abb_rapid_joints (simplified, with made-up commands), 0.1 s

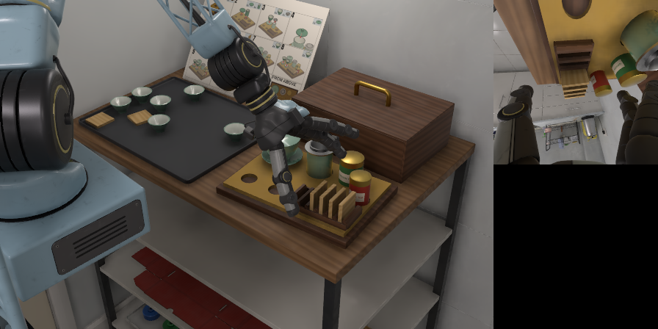R joints -50 54 -47 130 -6 3 20, 597 -69 110, 25 -54 -80, 97 16 19, 152, tips 0 -92 176, 30 122 159, 0 90 178, -30 124 157. Torso joints 633. Base. Camera -198 -745 838, 56 62 -56, 73 -68 -3
MoveAbsJ [-50.2,54.5,-46.5,130.0,-6.3,2.7,20.1], v10, fine, tool0;
g_MoveTo 152.3;
Set_thumb [0.0,-92.0,176.2];
Set_index [30.3,122.0,159.5];
Set_middle [0.0,90.2,178.1];
Set_ring [-30.3,123.7,157.4];
Set_torso [632.9];
Set_base [0.0,0.0,0.0];

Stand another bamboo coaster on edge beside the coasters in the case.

MoveAbsJ [-51.5,53.0,-46.2,129.1,-5.3,6.7,21.1], v60, fine, tool0;
g_MoveTo 148.6;
Set_thumb [0.0,-85.8,176.2];
Set_index [30.3,124.4,156.7];
Set_middle [0.0,83.6,178.1];
Set_ring [-30.3,124.5,156.7];
